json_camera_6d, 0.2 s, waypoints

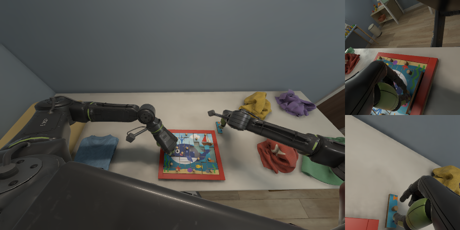R 279 52 654, 1 59 81, 37 -75 54, 14, tips 15 26 124, 15 68 126, 6 43 74, -10 41 66, -22 39 59. L -30 175 554, 1 59 81, -75 -53 39, 0, tips 15 -36 125, 16 -59 126, 7 -44 71, -10 -41 63, -21 -39 57. Base. Camera 605, 0 -59 -81
{"right": {"position": [0.279, 0.052, 0.654], "rotation": [-0.929, -0.295, 0.223, 0.370, -0.755, 0.541], "gripper": 0.014, "thumb": [0.015, 0.026, 0.124], "index": [0.015, 0.068, 0.126], "middle": [0.006, 0.043, 0.074], "ring": [-0.010, 0.041, 0.066], "little": [-0.022, 0.039, 0.059]}, "left": {"position": [-0.030, 0.175, 0.554], "rotation": [-0.659, 0.609, -0.442, -0.752, -0.528, 0.395], "gripper": 0.000, "thumb": [0.015, -0.036, 0.125], "index": [0.016, -0.059, 0.126], "middle": [0.007, -0.044, 0.071], "ring": [-0.010, -0.041, 0.063], "little": [-0.021, -0.039, 0.057]}, "base": [0.000, 0.000, 0.000]}

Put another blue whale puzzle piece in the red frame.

{"right": {"position": [0.279, 0.052, 0.654], "rotation": [-0.929, -0.295, 0.223, 0.370, -0.755, 0.541], "gripper": 0.014, "thumb": [0.015, 0.026, 0.125], "index": [0.015, 0.068, 0.125], "middle": [0.006, 0.044, 0.074], "ring": [-0.010, 0.041, 0.066], "little": [-0.021, 0.039, 0.058]}, "left": {"position": [-0.030, 0.175, 0.556], "rotation": [-0.672, 0.572, -0.471, -0.741, -0.528, 0.415], "gripper": 0.000, "thumb": [0.015, -0.040, 0.124], "index": [0.016, -0.055, 0.125], "middle": [0.007, -0.044, 0.071], "ring": [-0.010, -0.041, 0.064], "little": [-0.021, -0.039, 0.057]}, "base": [0.000, 0.000, 0.000]}
